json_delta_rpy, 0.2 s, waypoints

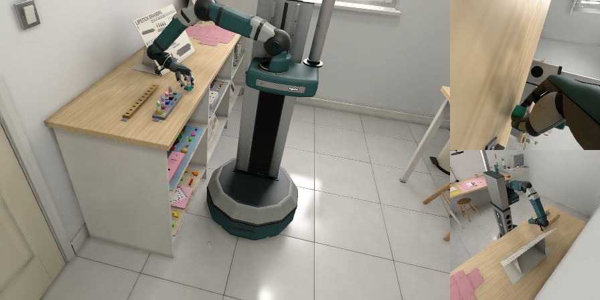R 44 -401 825, 62 55 -56, -67 74 -1, 10, tips 16 29 125, 16 64 125, 6 45 63. Base. Camera 1364 65 1526, -77 -15 -62, -24 97 6

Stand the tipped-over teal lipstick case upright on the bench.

{"arm": {"position": {"x": -0.1, "y": -0.1, "z": -3.2}, "rotation": {"roll": -0.2, "pitch": 0.0, "yaw": 0.1}, "grip": 0.00, "thumb": {"thumb_x": 1.4, "thumb_y": 13.0, "thumb_z": -3.2}, "index": {"index_x": 1.6, "index_y": -12.6, "index_z": -3.8}, "middle": {"middle_x": 0.0, "middle_y": -0.5, "middle_z": 0.7}}}
